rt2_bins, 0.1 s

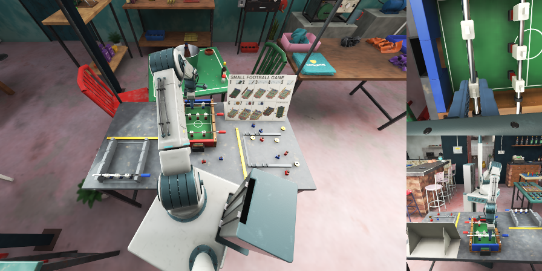R 306 -567 101, 0 0 -100, -40 92 0, 13. Base. Head -67 56. Camera -49 84 813, 22 -51 -83, -92 -39 0

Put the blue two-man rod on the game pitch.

0 128 127 122 128 130 130 240 128 128 128 128 128
